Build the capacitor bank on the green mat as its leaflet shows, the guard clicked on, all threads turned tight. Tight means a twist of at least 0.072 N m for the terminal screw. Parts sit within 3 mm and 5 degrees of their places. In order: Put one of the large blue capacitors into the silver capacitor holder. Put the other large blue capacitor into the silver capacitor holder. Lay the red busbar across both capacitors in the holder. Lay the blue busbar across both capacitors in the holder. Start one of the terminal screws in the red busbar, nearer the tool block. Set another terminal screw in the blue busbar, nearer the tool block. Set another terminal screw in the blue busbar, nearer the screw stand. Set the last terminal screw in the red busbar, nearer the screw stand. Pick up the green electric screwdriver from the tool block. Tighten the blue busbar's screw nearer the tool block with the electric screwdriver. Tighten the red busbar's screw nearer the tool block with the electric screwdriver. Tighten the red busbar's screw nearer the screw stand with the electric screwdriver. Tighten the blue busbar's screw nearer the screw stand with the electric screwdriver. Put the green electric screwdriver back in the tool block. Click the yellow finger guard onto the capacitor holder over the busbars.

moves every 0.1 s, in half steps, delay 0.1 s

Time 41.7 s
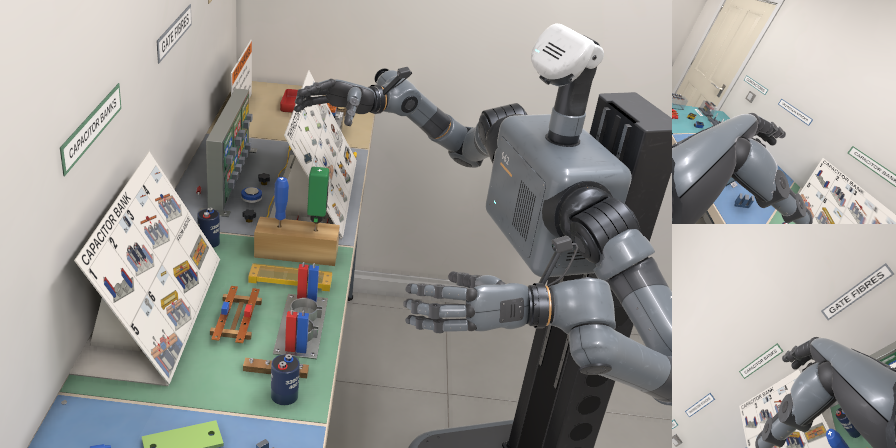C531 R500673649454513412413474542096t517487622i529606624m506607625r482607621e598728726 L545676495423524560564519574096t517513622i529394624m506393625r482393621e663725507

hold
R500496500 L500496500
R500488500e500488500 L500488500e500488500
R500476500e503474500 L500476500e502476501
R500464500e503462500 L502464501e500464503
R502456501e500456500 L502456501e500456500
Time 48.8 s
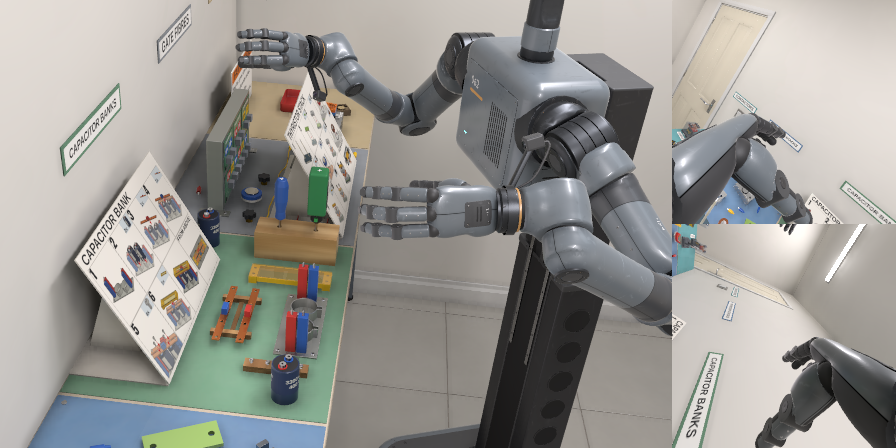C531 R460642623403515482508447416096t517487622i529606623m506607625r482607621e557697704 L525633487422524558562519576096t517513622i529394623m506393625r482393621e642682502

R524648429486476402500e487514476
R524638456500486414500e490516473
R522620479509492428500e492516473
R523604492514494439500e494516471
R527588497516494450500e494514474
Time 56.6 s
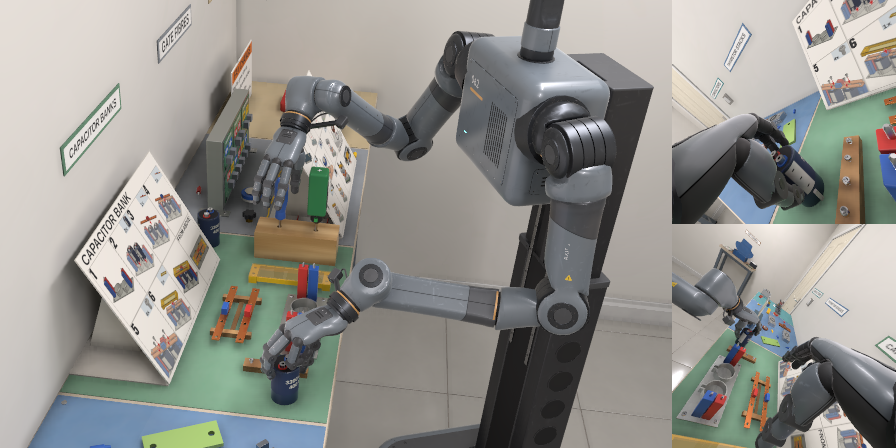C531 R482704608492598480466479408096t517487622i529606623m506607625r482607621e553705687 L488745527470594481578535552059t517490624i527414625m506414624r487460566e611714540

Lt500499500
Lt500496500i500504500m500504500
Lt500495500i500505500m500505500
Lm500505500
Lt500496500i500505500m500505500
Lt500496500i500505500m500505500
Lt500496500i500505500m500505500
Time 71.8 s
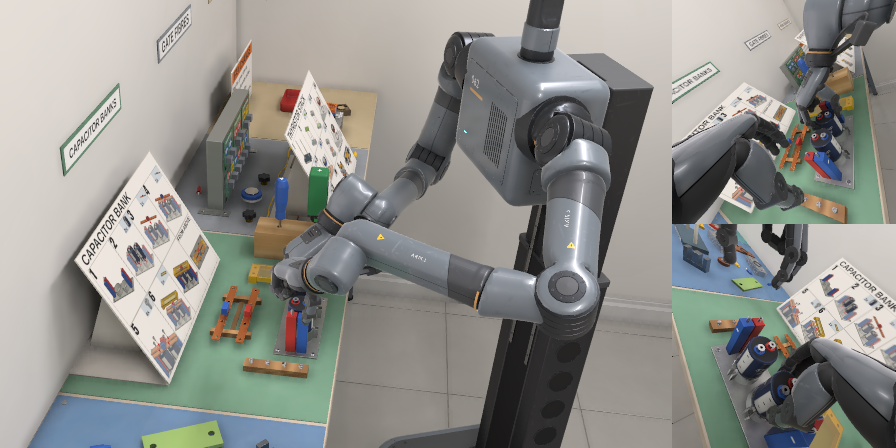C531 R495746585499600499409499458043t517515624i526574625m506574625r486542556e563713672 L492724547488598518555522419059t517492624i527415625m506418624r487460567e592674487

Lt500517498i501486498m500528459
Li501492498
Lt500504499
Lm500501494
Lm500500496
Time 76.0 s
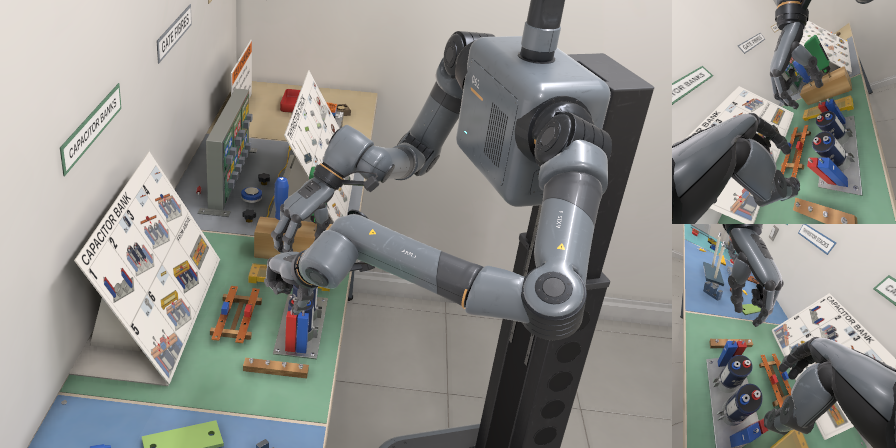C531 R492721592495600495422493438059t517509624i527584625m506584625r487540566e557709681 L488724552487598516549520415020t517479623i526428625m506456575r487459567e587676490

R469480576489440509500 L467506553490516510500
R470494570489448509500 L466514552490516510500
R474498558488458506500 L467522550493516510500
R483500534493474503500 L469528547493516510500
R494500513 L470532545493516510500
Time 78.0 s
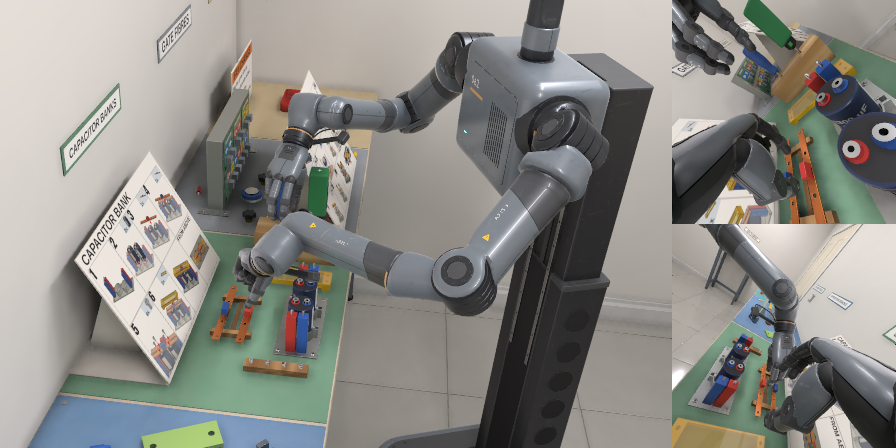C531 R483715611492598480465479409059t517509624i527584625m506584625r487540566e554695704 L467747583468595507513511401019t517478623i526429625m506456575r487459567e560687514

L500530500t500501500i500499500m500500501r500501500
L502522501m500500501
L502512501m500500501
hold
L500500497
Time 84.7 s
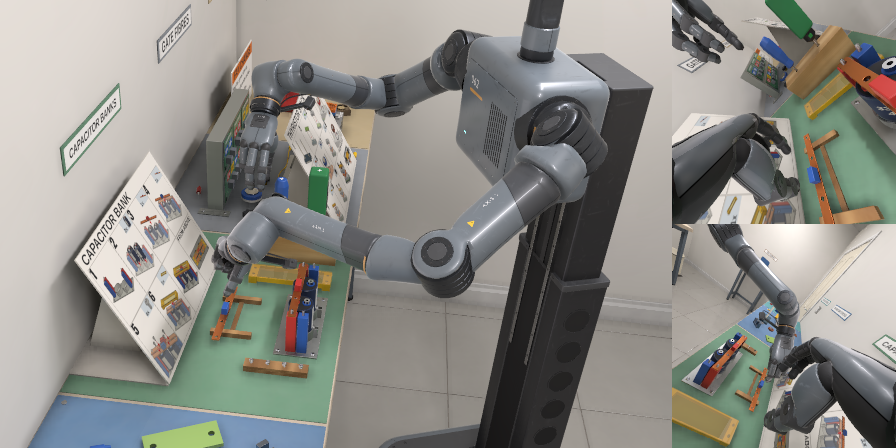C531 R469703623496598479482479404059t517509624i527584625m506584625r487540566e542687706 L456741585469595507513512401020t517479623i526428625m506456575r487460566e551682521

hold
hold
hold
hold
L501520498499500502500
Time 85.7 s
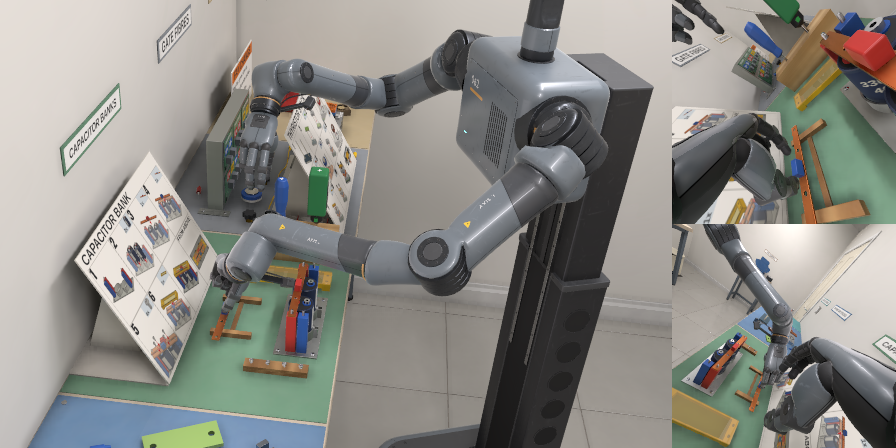C531 R469703623496598479482478404059t517509624i527584625m506584625r487540566e542687706 L456750584468595507513511401017t517477623i526430624m506457575r487460566e551685525

L501512498499500502500m500500501r500500501
hold
L500500500
L500500500
Lt500498500i500502500
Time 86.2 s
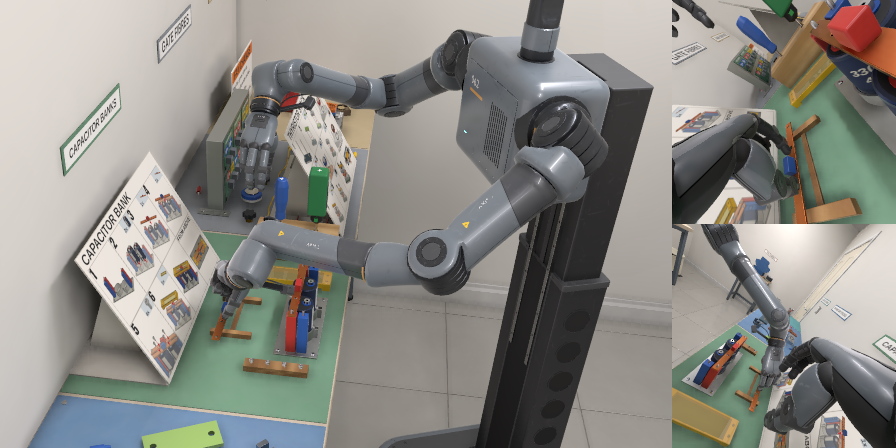C531 R469703623496598479482478404059t517509624i527584625m506584625r487540566e542687706 L455754584468594506513511401019t517478623i526429625m506456575r487460567e551686526

Lt500496500i500504500
hold
Lt500496500i500504500
Lt500497500i500504500
Lt500497500i500504500
Lt500497500i500504500
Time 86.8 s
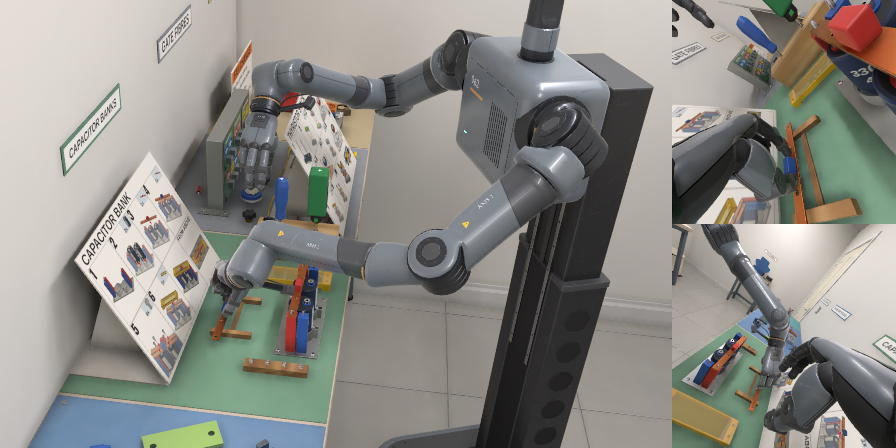C531 R469703623496598479482478404059t517509624i527584625m506584625r487540566e542687706 L455754584468594506513511401012t517473623i525434625m506456575r487460567e551686526

Lt500501500i500501500
Lt501497499i500504498m500500499r500500499
Lt501495499i500506498m500500497r500500497
L500496500t501493499
L504476501m500500497r500500497
L511452498m500500497r500500497
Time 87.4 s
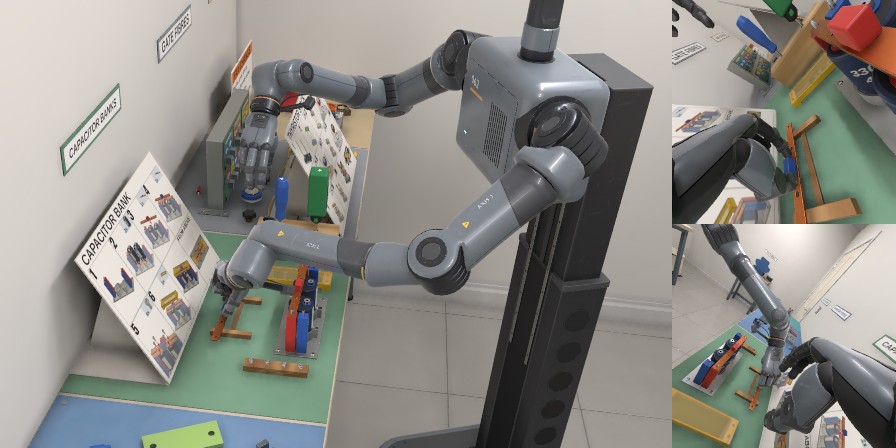C531 R469703623496598479482478404059t517509624i527584625m506584625r487540566e542687706 L455754584468594506513511401010t517472623i525437624m506456572r487460564e551686526

L523432495t500495499m500500497r500500497
L535418495m500500497r500500497e523482440
L545416495
L552420495t501495499m500500497r500499498
L563434493
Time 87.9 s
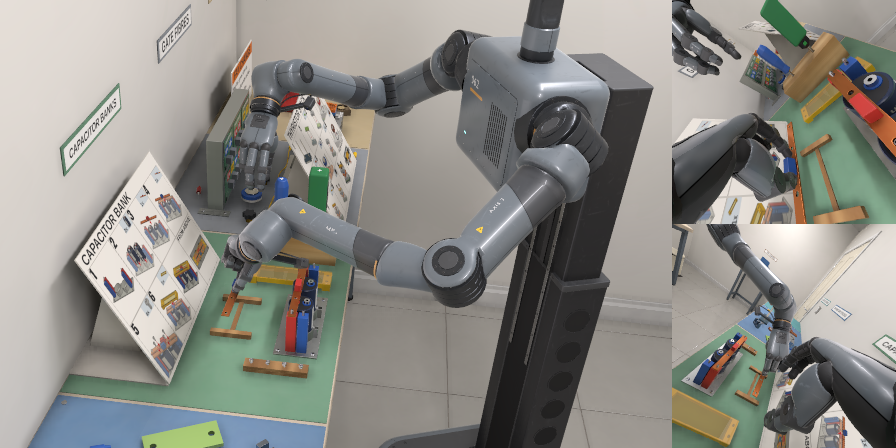C531 R469703623496598479482478404059t517509624i527584625m506584625r487540566e542687706 L463736583467594506513511401009t516472623i525436625m506456568r487460560e556682513

L577448491
L589468489m500499499r500499499
L593484490
L596500489
L590510490
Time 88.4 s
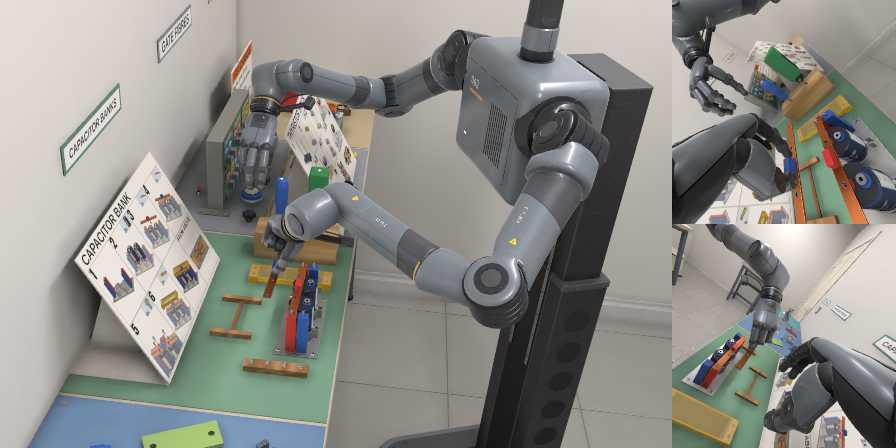C531 R469703623496598479482478404059t517509624i527584625m506584625r487540566e542687706 L484724581467594506513511401010t516472623i525436625m506455565r487458558e571681499

L563526493
L532538496498502499500
L510528500
hold
hold
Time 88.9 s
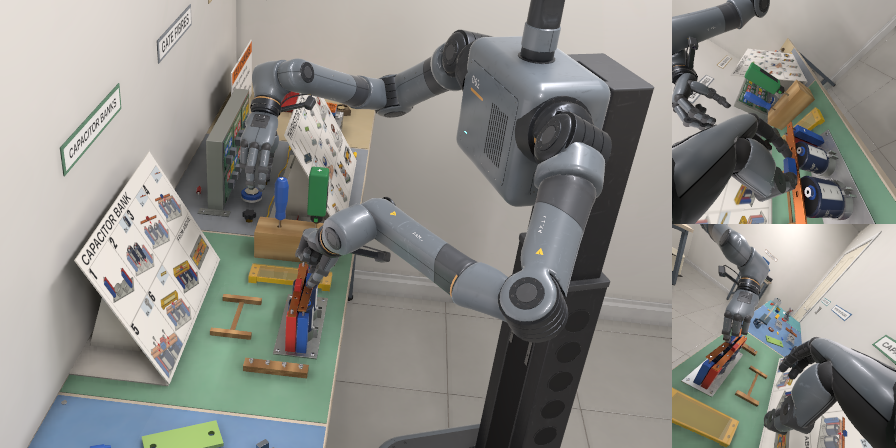C531 R469703622496598479482478404059t517509624i527584625m506584625r487540566e542687706 L499730579467594506512511401010t516472623i525436625m506455565r487458558e583682494

hold
hold
hold
hold
L500500500500498500500
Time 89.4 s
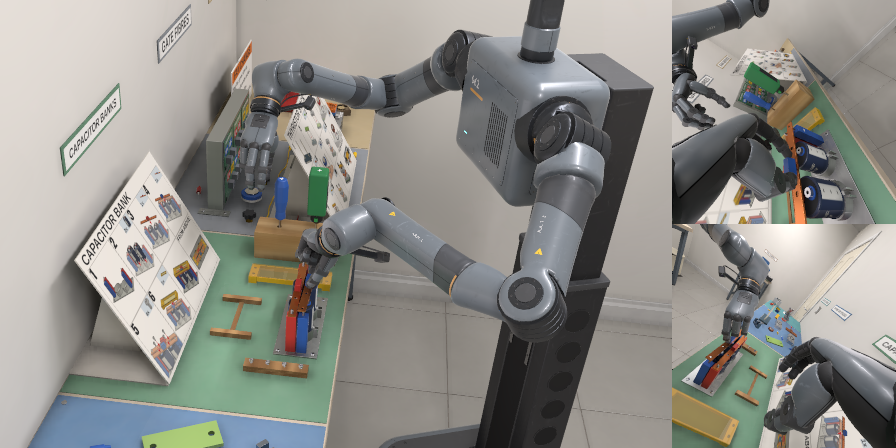C531 R469703623496598479482478404059t517509624i527584625m506584625r487540566e542687706 L498730579468594506512511401010t516472623i525436625m506455565r487458558e583682495

L502502501502496501500
L503502502502496501500
L503502502500496500500
L500506503500496500500
L500512503
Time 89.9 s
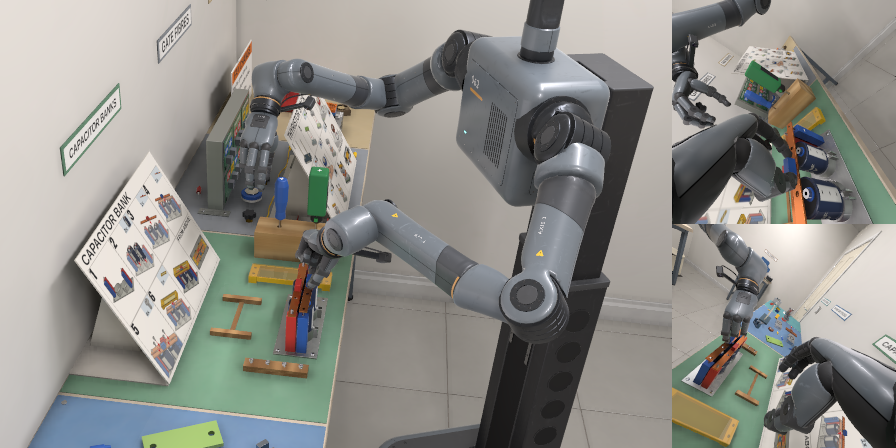C531 R469703623496598479482478404059t517509624i527584625m506584625r487540566e542687706 L499730579467594506515511402010t516472623i525436625m506455565r487458558e584683495

L502516501
L500516500
L500510500
hold
hold
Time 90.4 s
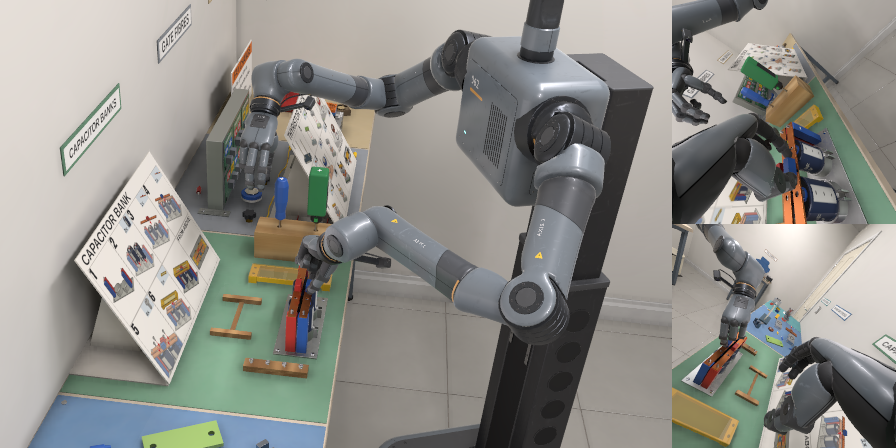C531 R469703623496598479482478404059t517509624i527584625m506584625r487540566e542687706 L499734580467594506516511402010t516472623i525436625m506455565r487458558e584685496

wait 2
Lt501497499i500503499
Lt500501500i500501500
Li500499500
Lt500502500i500498500
Lt500502500i500497500
Lt500503500i500497500
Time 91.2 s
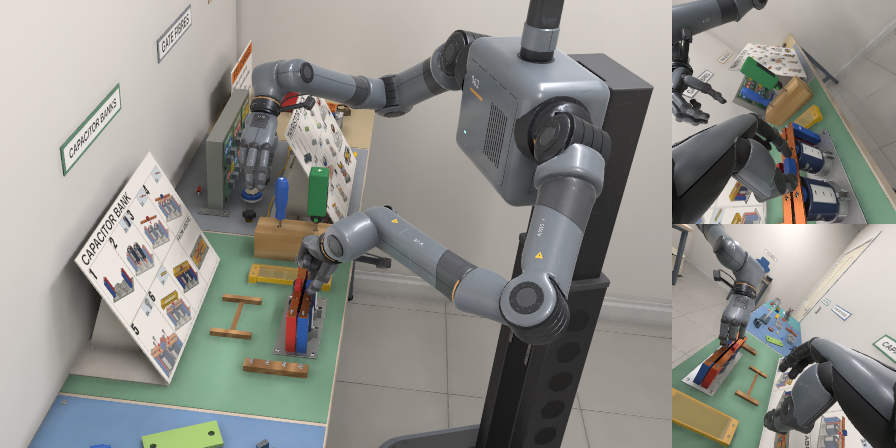C531 R469703623496598479482478404059t517509624i527584625m506584625r487540566e542687706 L499734580467594506516511402012t516474623i525435625m506455565r487458558e585685496

Lt500504500i500496500m500501502r500501502
Li500496500m500501505r500501505
Lm500501507r500502506
Lm500500506r500501505
L501490498m500500505r500501504
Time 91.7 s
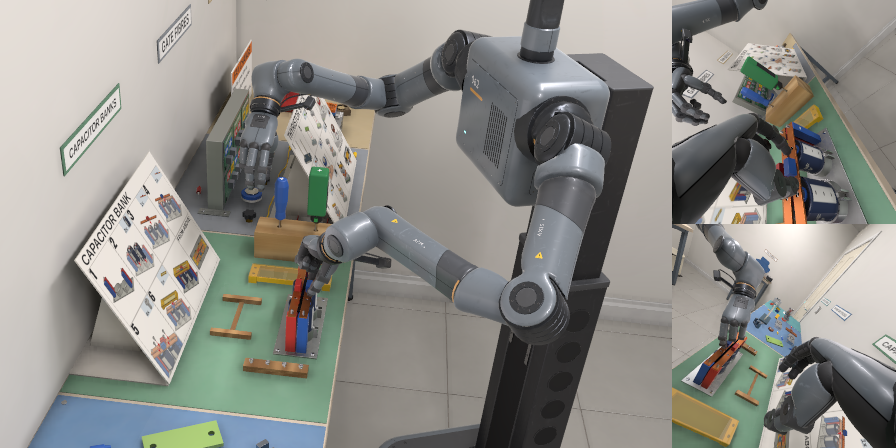C531 R469703623496598479482478404059t517509624i527584625m506584625r487540566e542687706 L499734580467594506516511402018t516478623i526429625m506457571r487460563e585685496

L501470498
L500452500
L500446503
L500458500
L500480500
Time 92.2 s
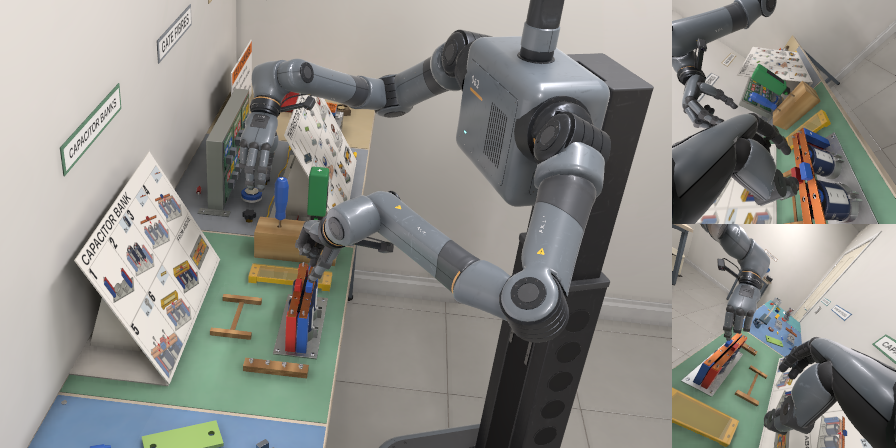C531 R469703623496598479482478404059t517509624i527584625m506584625r487540566e542687706 L499724580467594506516511402019t516478623i526429625m506456575r487460566e584682494

hold
L500500500
hold
Lt500501501i500498501
Lt500509501i501490502
Lt500520502i502478502
Lt501529499i503471499
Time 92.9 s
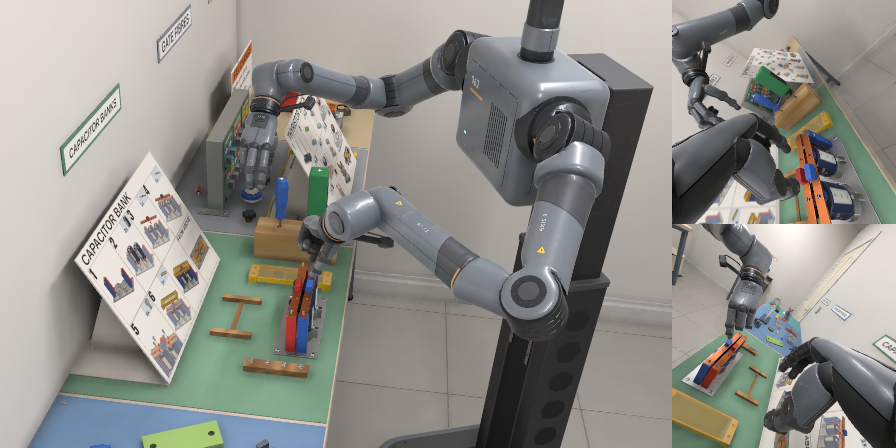C531 R469703623496598479482478404059t517509624i527584625m506584625r487540566e542687706 L499723579467594505516511402026t516483624i526423626m506456575r487460566e583681493

Lt501527497i502476497
hold
hold
hold
hold
L499500484500492497500t500495501i500505501
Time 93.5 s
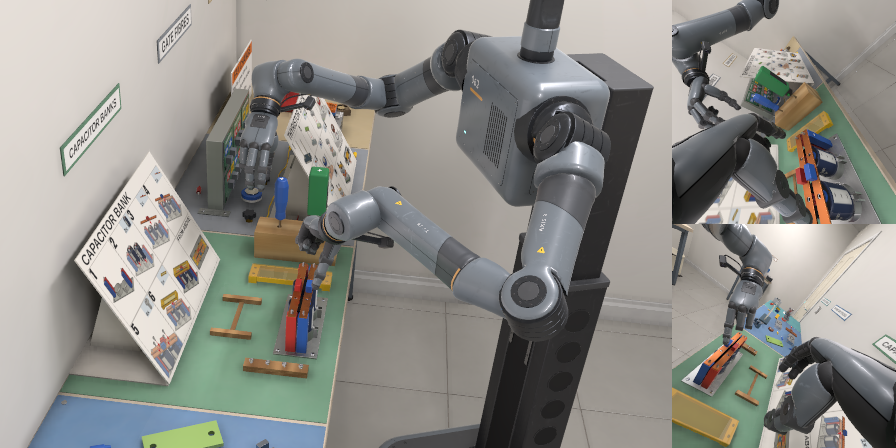C531 R469703623496598479482478404059t517509624i527584625m506584625r487540566e542687706 L499723579467594505516511402070t517513622i529395624m506456575r487460566e583681493

L496500468502486494500t500489502i499511501
L496500460502484494500i499511501
L496498458500482493500t500489500i499512497
L495498455501480491500t500489494i499511491
L494500449503478490500t500489491i499512487
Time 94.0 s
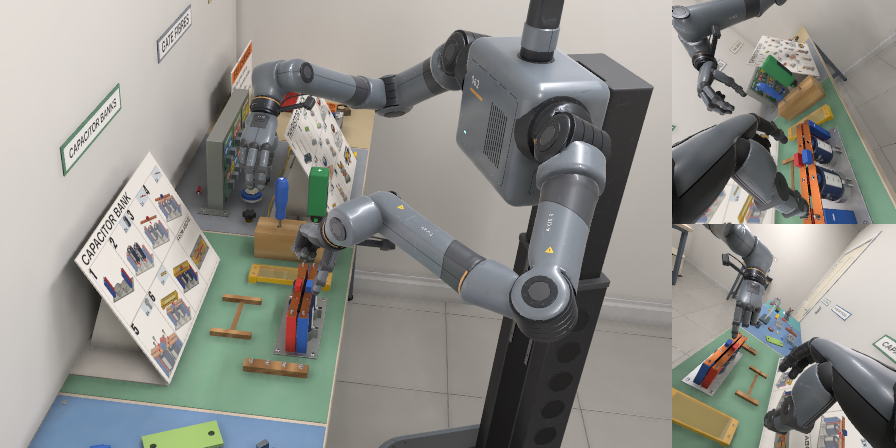C531 R469703623496598479482478404059t517509624i527584625m506584625r487540566e542687706 L498723571471596503528511405053t517502624i528408625m506456575r487460566e587679491

L494500447504476491500t500488485i499511487
L492500445504476491500t500489488i499510492
L494506447503478490500t500490492i499510496
L494508447503478490500t500490497i499509499
L494510447504476491500t500489499i499511499
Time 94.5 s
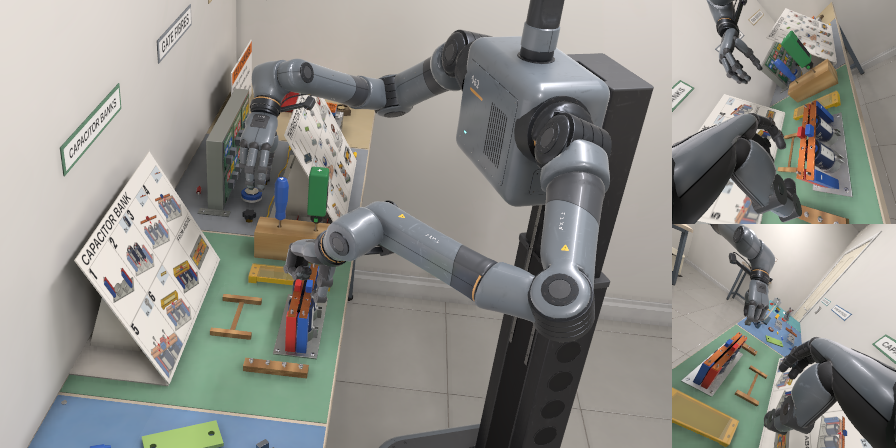C531 R469703623496598479482478404059t517509624i527584625m506584625r487540566e542687706 L496723557481598501548510413025t517483608i526427609m506456575r487460566e592676488

L494512449504476491500t500490500i500505500
L495526462504478491500t500493500i500505500
L495540472503480492500t500500501i500501500
L496548478503482495500t500505499i500504499m500500499r500499499
L498548479503484495500t500504500i500501500m500500501r500499500
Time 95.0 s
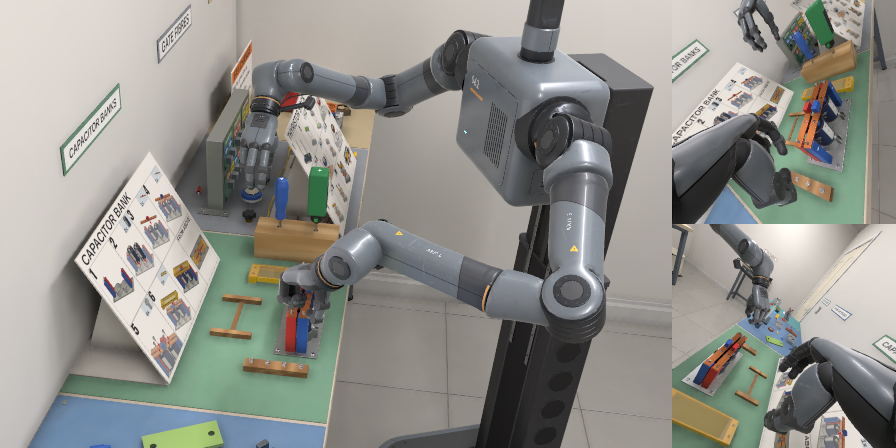C531 R469703622496598479482478404059t517509624i527584625m506584625r487540566e542687706 L495730546490599502566508426008t517471608i525437609m506456575r487460566e596676488

L499550487503486495500t500497499
L499552494502488497500t500496500m500500501r500500501
L501556498502490497500t500496500
L500554500502492497500t500500499i500502500m500500499
L500546500502492497500t500498499i499504499m500500497r500500497
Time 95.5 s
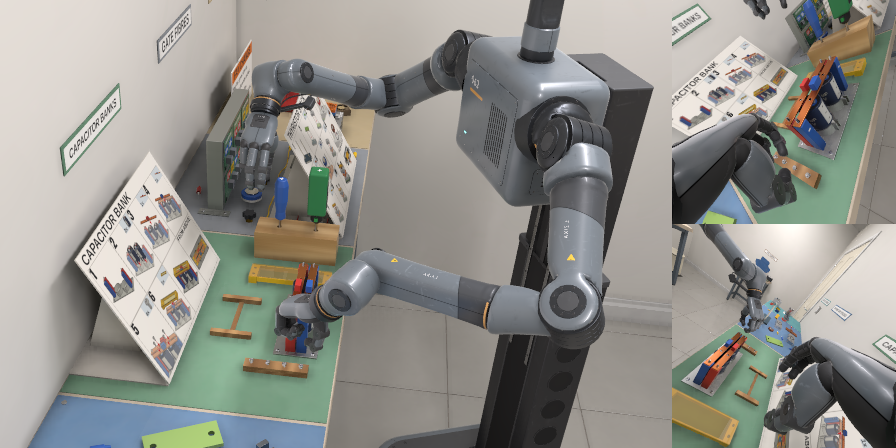C531 R469703623496598479482479404059t517509624i527584625m506584625r487540566e542687706 L495744543494600504576507435007t517471607i525438609m506456575r487459567e597682491

L500538503501492498500t500501500i500501500m500500499r500501500
L500534500501494498500t500498500i500501499r500500499
L500532500501496498500t500499501i500497501m500500502r500500502
L500520500m500500501
L500506500500498500500
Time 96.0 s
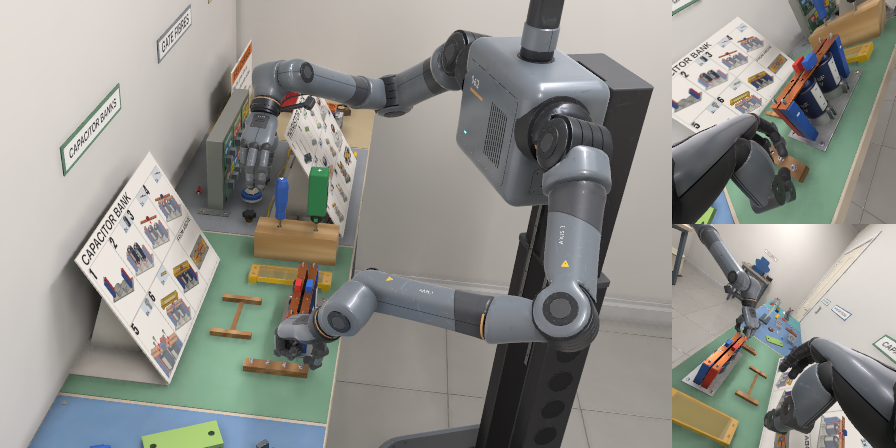C531 R469703623496598479482478404059t517509624i527584625m506584625r487540566e542687706 L494754543496600506580507440005t517470607i525440608m506456574r487460566e597687495

hold
hold
L502500501
hold
L500500500
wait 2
L500506500
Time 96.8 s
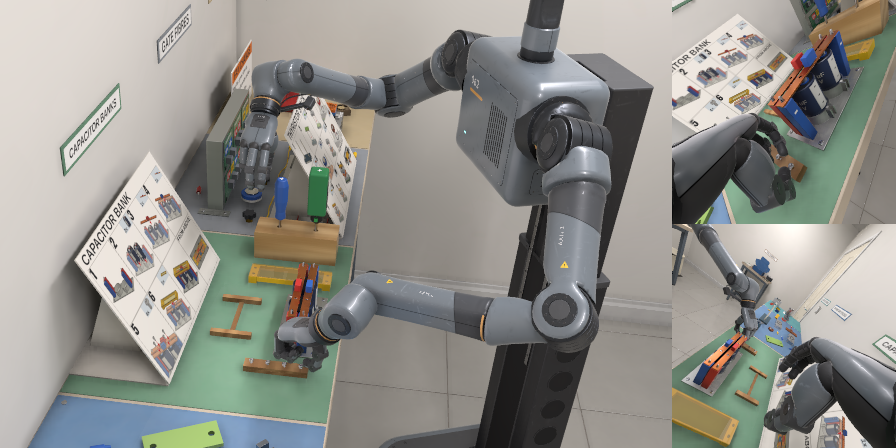C531 R469703623496598479482478404059t517509624i527584625m506584625r487540566e542687706 L494755543496600506580507441005t517469608i525438609m506456575r487460567e597688495

L500514503500500503500
L500516503
L502512501
L500506500
hold
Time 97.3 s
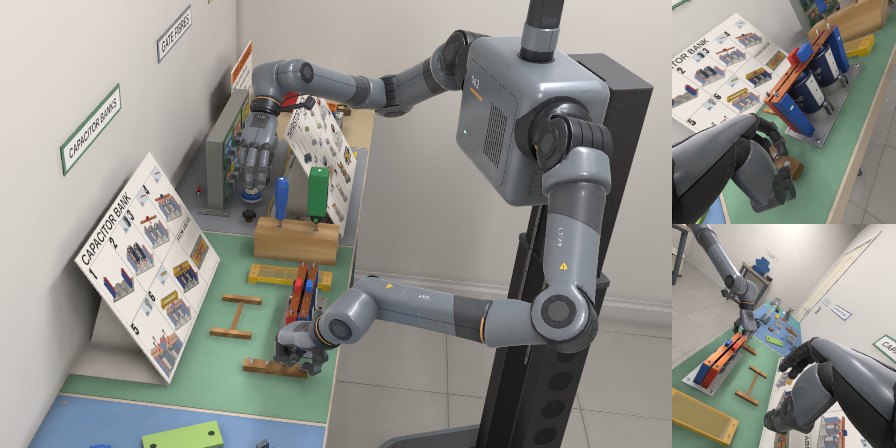C531 R469703623496598479482478404059t517509624i527584625m506584625r487540566e542687706 L494758543495600506580508441005t517469608i525438609m506456575r487460567e597689496

hold
hold
Lt500495500i500505500
hold
Li500506500
Lt500497500i500506500
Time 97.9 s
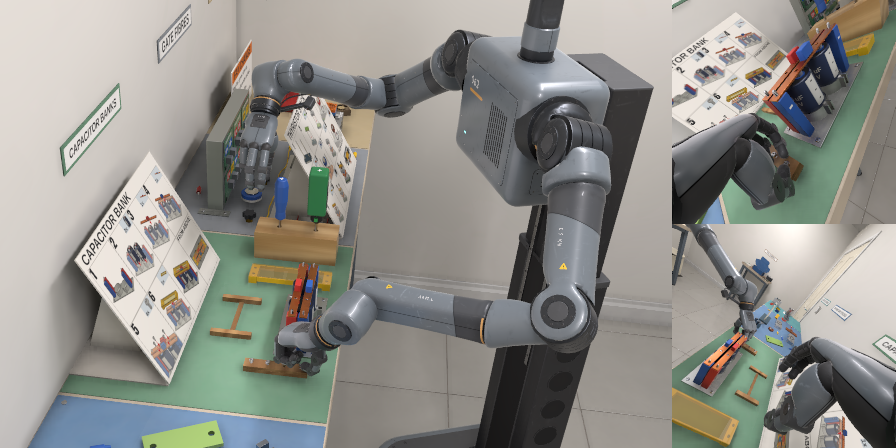C531 R469703623496598479482478404059t517509624i527584625m506584625r487540566e542687706 L494758543495600506580508441000t517465608i525442609m506456575r487460567e597689496

Li500505500
Lt500497500i500505500
Lt500501499i500502498r500500499
Lm500500498r500500498
L500502500i500501498
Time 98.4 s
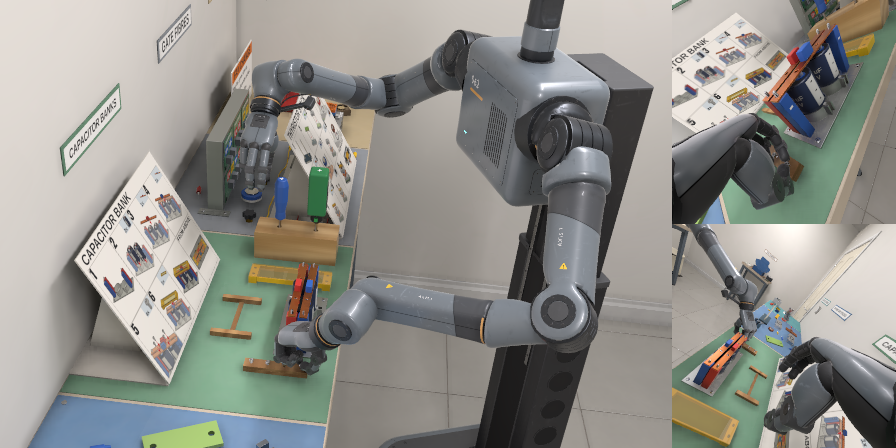C531 R469703623496598479482478404059t517509624i527584625m506584625r487540566e542687706 L494758543495600506580508441000t517465608i525446610m506456575r487460567e597689496

Lt500499499m500500498r500500498
hold
Lm500500499
L500498500t501498500
L500496500
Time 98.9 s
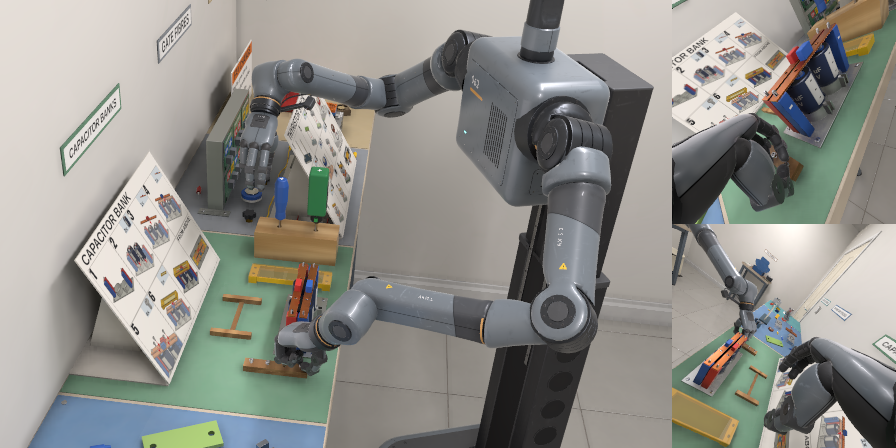C531 R469703623496598479482478404059t517509624i527584625m506584625r487540566e542687706 L494758543495600506580508441000t517466607i525446609m506456572r487460564e597689496

L500492500
L500490500
L499480502i500501500
L497466505500498500500
L486446512498494499500
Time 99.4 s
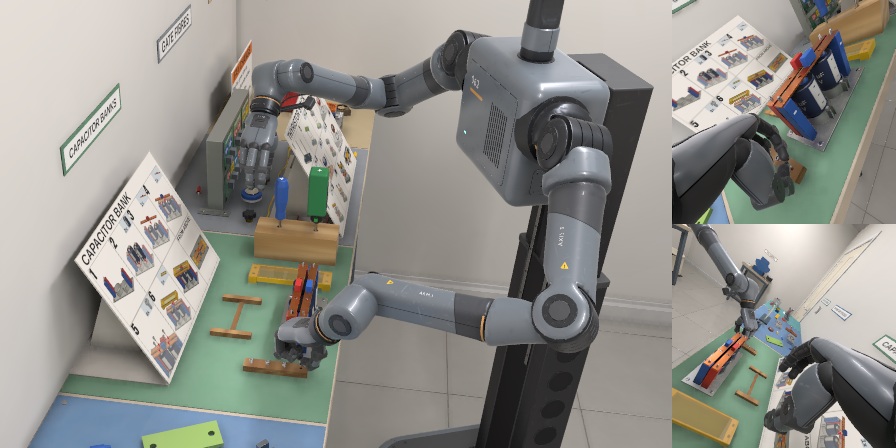C531 R469703623496598479482478404059t517509624i527584625m506584625r487540566e542687706 L494755544495600506580508441000t518465608i525446609m506456572r487460564e597688496

L473426525500486497500
L464416541500480497500
L463414549500476497500
L470418560501472496500
L486432576501468496500
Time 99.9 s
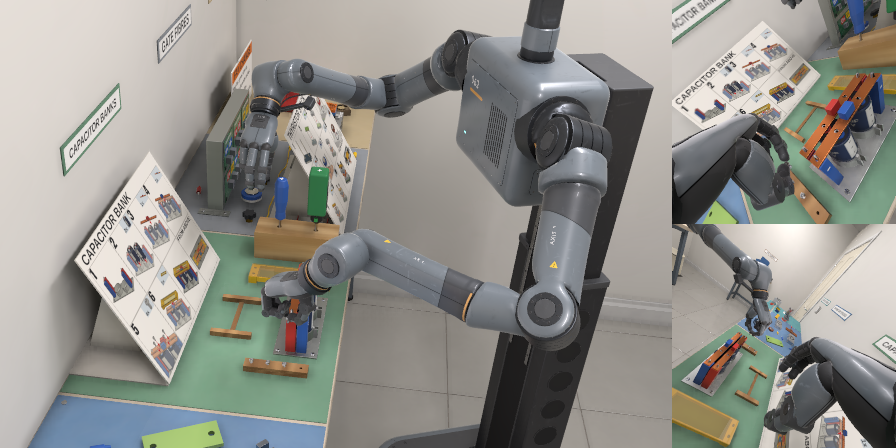C531 R469703623496598479482479404059t517509624i527584625m506584625r487540566e542687706 L487734553497600505589505455000t518465608i525446609m506456572r487460564e591690498

L506452592501466496500
L522474601501466496500
L532496604501466496500
L536512601501464496500
L528530578501470496500
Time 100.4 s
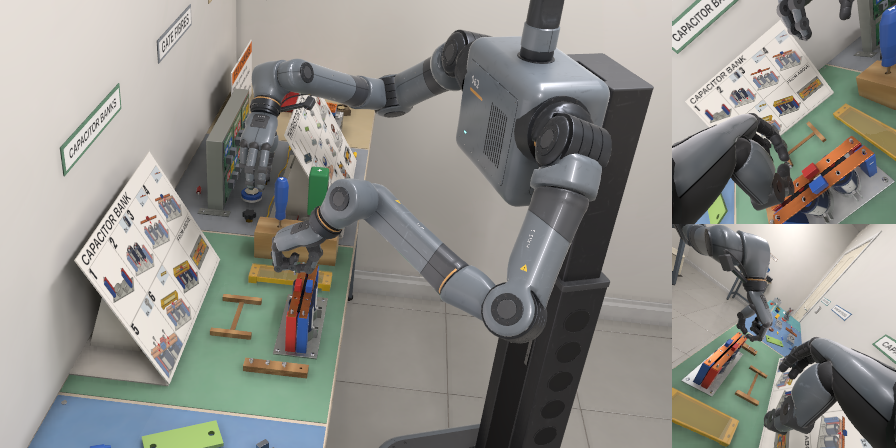C531 R469703623496598479482479404059t517509624i527584625m506584625r487540566e542687706 L491726578500600506599501485000t518465608i525446609m506456572r487460564e582699512

L514546539500484497500
L505544511500494500500
L501524498
hold
hold
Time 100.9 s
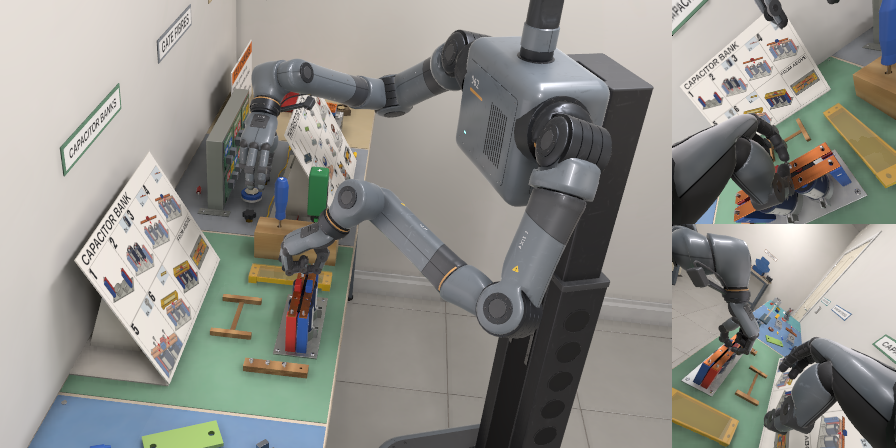C531 R469703623496598479482479404059t517509624i527584625m506584625r487540566e542687706 L493734586501600506600499497000t518465608i525446609m506456572r487460564e583705521

hold
hold
hold
hold
L497504508501500498500
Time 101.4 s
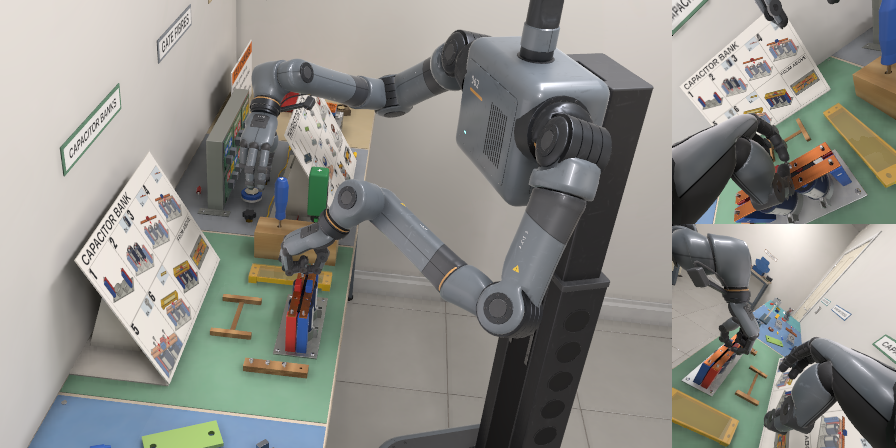C531 R469703623496598479482478404059t517509624i527584625m506584625r487540566e542687706 L493734586501600506600499496000t518465608i525446609m506456572r487460564e583705521

L495510514500500497500
L495508511
L498506503
L498504499
L500504497
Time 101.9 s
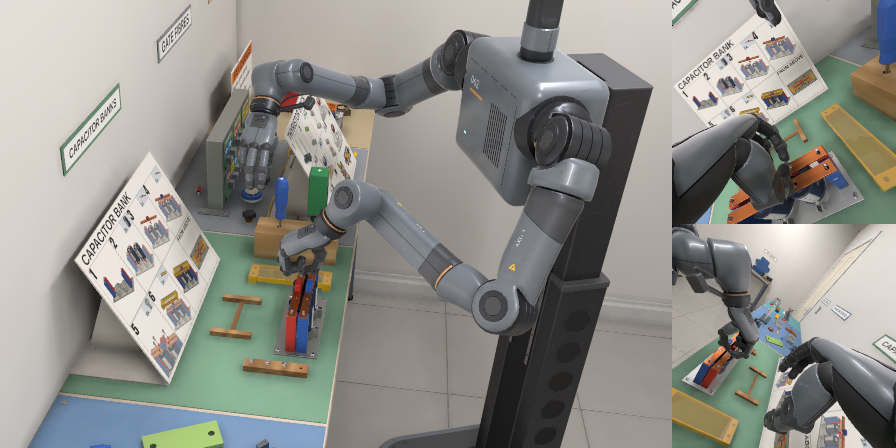C531 R469703623496598479482478404059t517509624i527584625m506584625r487540566e542687706 L492736588503600506600498496000t518465608i525446609m506456572r487460564e582705523

L501504498
L500506500
hold
hold
hold
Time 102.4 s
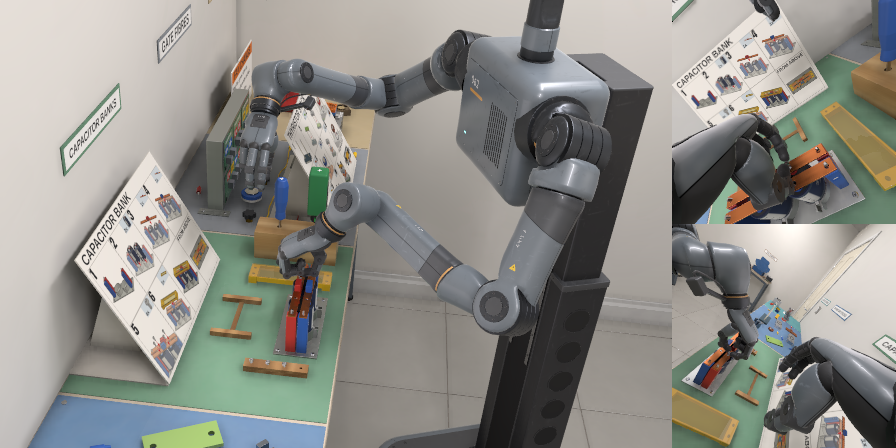C531 R469703623496598479482478404059t517509624i527584625m506584625r487540566e542687706 L492737588502600506600498496000t518465608i525446609m506456572r487460564e582705523

L503502500t500499499
L503506500
Lt500501500i500499500
Lt500502500i500498500
Lt500503500i500497500
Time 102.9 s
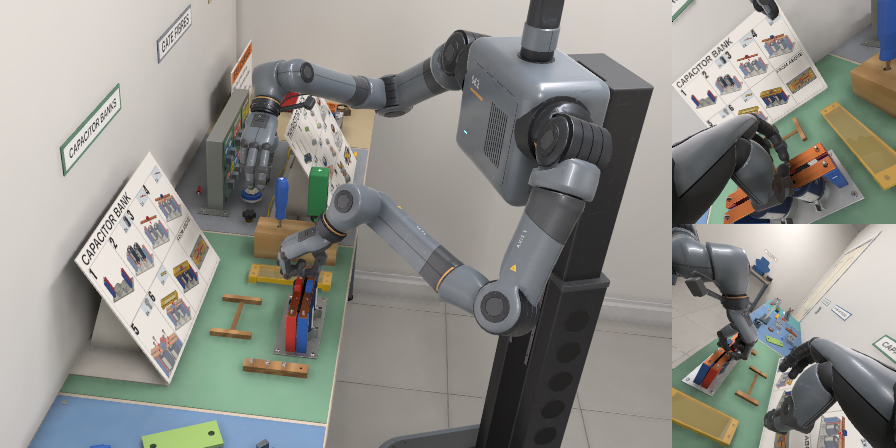C531 R469703623496598479482478404059t517509624i527584625m506584625r487540566e542687706 L493737588502600506600498496000t517465607i525446609m506456572r487460564e582705523

hold
Lt500501500i500497500
Lt500498500m500500502r500500501
Lr500500502
Lm500500502
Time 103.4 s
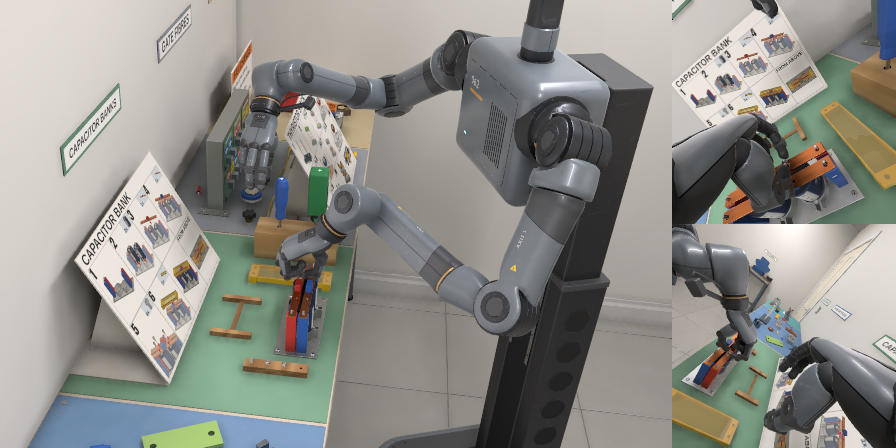C531 R469703623496598479482478404059t517509624i527584625m506584625r487540566e542687706 L493737588502600506600498496001t517467607i525442609m506457573r487460565e582705523

hold
Lt500501500m500500501r500500501
Lt500504500i501496500
hold
hold
Li500499500
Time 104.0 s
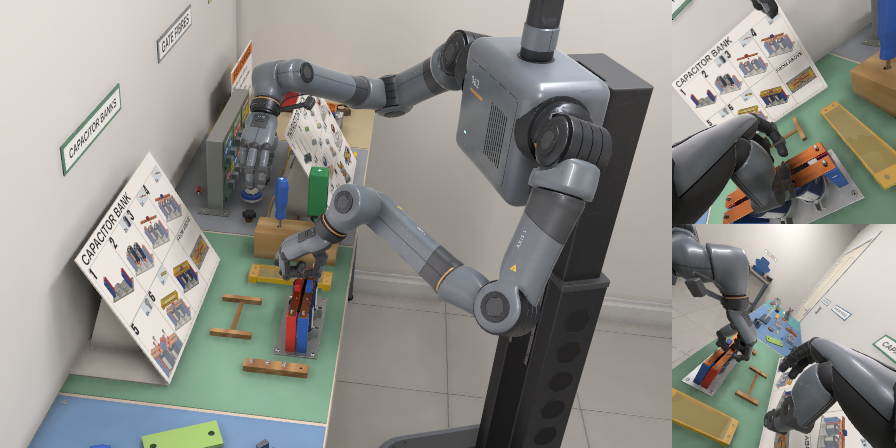C531 R469703623496598479482478404059t517509624i527584625m506584625r487540566e542687706 L493737588502600506600498496004t517468607i525439609m506457575r487460567e582705523

L500484500
L498462499500502500500
L486458478500510503500
L468472445500522503500e490470451
L455486422500528503500
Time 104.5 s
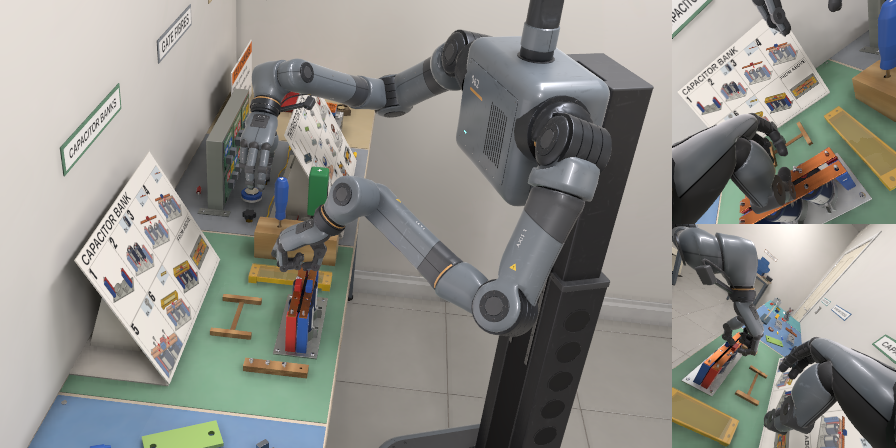C531 R469703623496598479482478404059t517509624i527584625m506584625r487540566e542687706 L491731584501600506600499491006t517470607i525438609m506457575r487460567e581704521

L452496412499530504500
L457508411499532504500
L468518414499532504500
L484534418501532506500
L501554425501530506500
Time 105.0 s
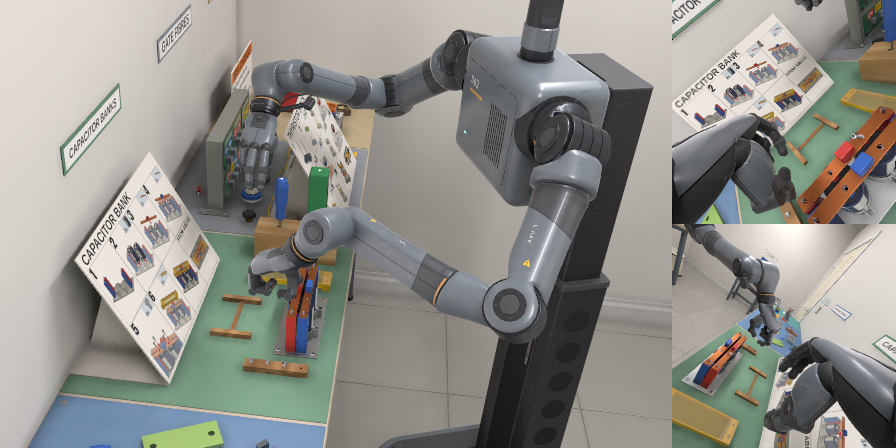C531 R469703623496598479482478404059t517509624i527584625m506584625r487540566e542687706 L480733561499600505592503462006t517470607i525438609m506457575r487460567e580694506

L516568436499526504500
L526574445500524503500
L531570456500520503500
L526558467500514503500
L517536480500510500500
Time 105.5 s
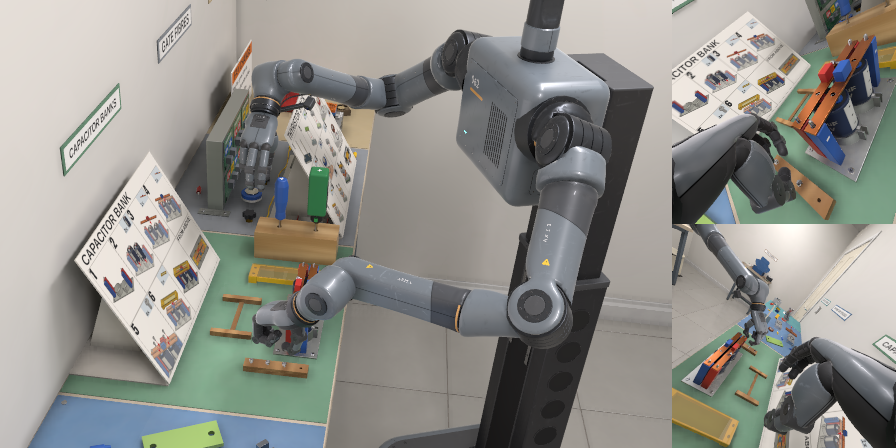C531 R469703622496598479482478404059t517509624i527584625m506584625r487540566e542687706 L485751546496600506582507443006t517470607i525438609m506457575r487460567e588689498

L509514491
L501502498
hold
hold
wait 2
L492480521503518502500
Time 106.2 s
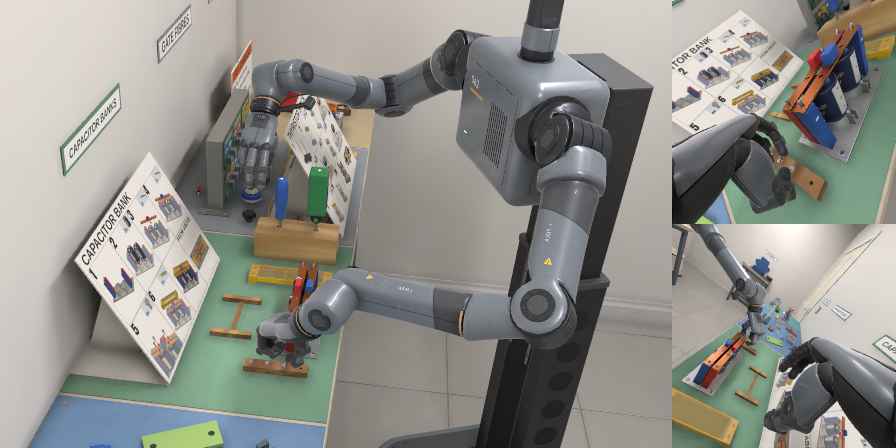C531 R469703623496598479482478404059t517509624i527584625m506584625r487540566e542687706 L486755544496600506580506440006t517470607i525438609m506457575r487460567e589688497

L483458542505536503500
L476442554506550502500
L476438561507558500500
L479436568509562501500
L484444567510562503500
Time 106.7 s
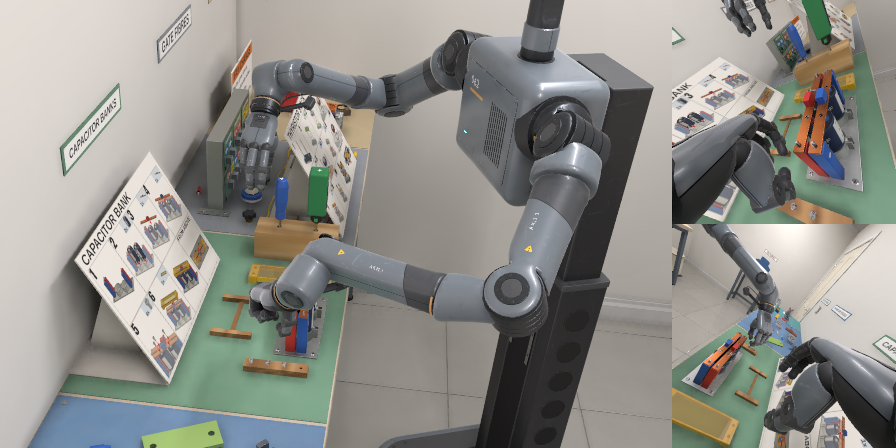C531 R469703622496598479482479404059t517509624i527584625m506584625r487540566e542687706 L482744555497599511555511417006t517470607i525438609m506457575r487460567e577682497

L495454565510562500500
L505466565508560499500
L517480563508560499500
L527490563508562499500
L535500561510560497500
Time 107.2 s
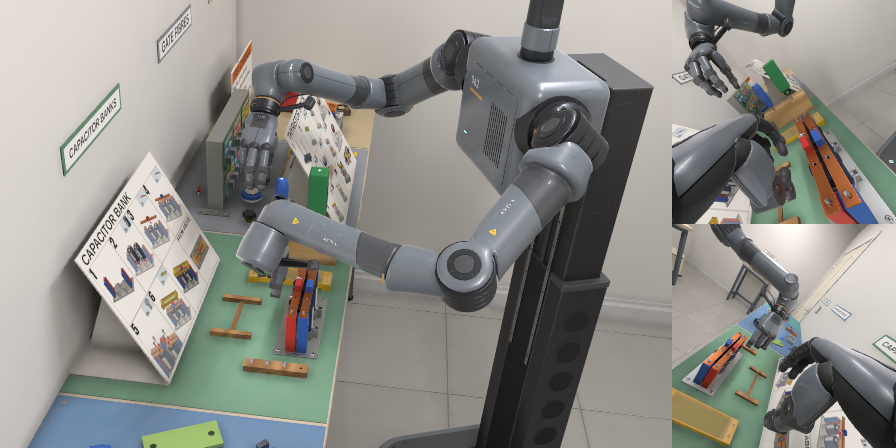C531 R469703623496598479482479404059t517509624i527584625m506584625r487540566e542686706 L483733575505598519495519402006t517470607i525438609m506457575r487460567e559679508

L539508559508558496500
L537510551505552496500
L530506541504540498500
L515504523503522500500
L505502506
